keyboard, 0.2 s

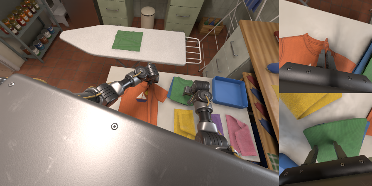R 351 792 366, 6 98 20, -96 -1 29, 50. L 79 783 473, 4 97 25, 99 -1 -15, 7. Base. Camera 1620, 0 90 44, 100 0 0

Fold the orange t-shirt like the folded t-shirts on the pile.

R> x1 L> a5 r6 w1
